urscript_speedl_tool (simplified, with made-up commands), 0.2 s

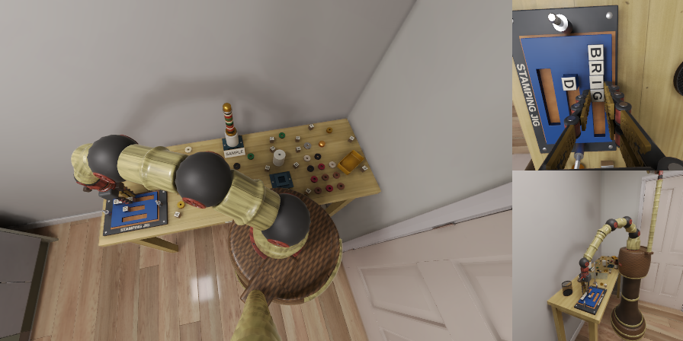R -605 1005 332, 1 100 1, -19 0 98, 21. Camera 1067, 1 90 43, 100 -1 0

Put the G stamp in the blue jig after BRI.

speedl(in_tool([-0.001, 0.001, 0.003, 0.00, 0.00, 0.00]), a=5)
rq_move(229)
